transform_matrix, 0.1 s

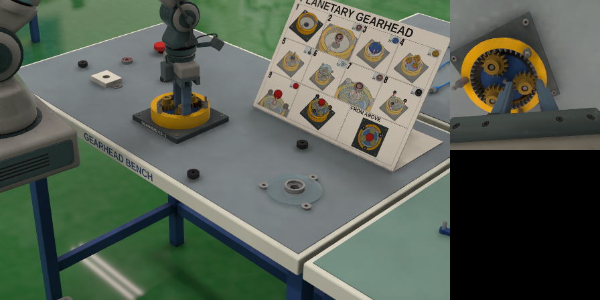R 461 -73 58, 1 0 -100, -22 -98 0, 36. Base. Camera -394 -1373 843, 52 69 -50, 80 -60 1
matrix: 0.977 -0.215 0.007 0.461 -0.215 -0.977 -0.003 -0.073 0.007 0.002 -1.000 0.058; gripper: 0.036
base: 0.000 0.000 0.000

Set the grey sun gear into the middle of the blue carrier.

matrix: 0.977 -0.215 0.007 0.461 -0.215 -0.977 -0.004 -0.072 0.008 0.002 -1.000 0.062
